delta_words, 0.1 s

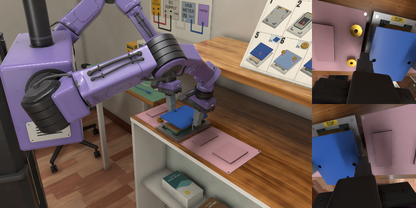R 149 594 984, -11 99 13, 63 16 -76, 0. L 57 594 1094, 10 99 -12, 63 -16 -76, 0. Base. Camera 654, -1 46 89, 100 2 0

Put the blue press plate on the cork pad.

R left 2 down 5 away 2 tipaway 0 L right 2 down 4 near 1 tipaway 0 open 1 B500500500
